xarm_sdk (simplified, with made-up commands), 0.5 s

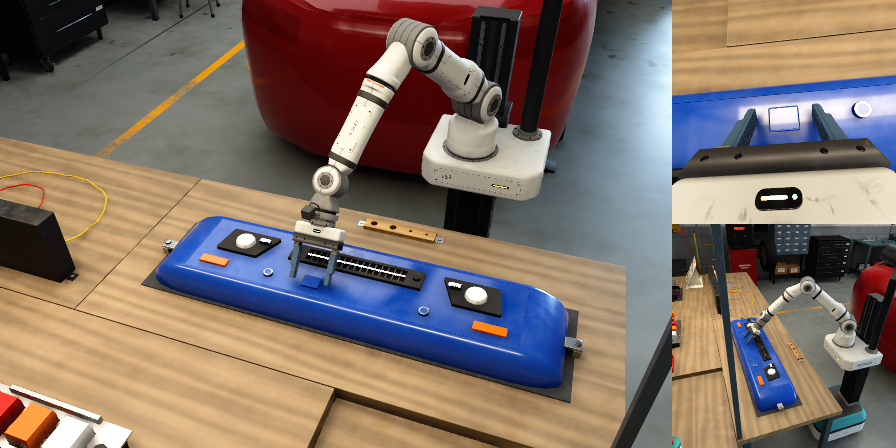R 738 -236 97, 64 0 -77, 0 -100 0, 75. Base. Camera 1667 212 1060, -73 -30 -62, -36 93 -2
arm.set_servo_cartesian([738.3, -235.7, 97.1, -179.8, -39.9, 0.0])
arm.set_gripper_position(579)
base.move(0.0, 0.0, 0.0)

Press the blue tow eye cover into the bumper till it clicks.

arm.set_servo_cartesian([675.2, -212.9, 167.8, -179.7, -39.9, 0.2])
arm.set_gripper_position(850)
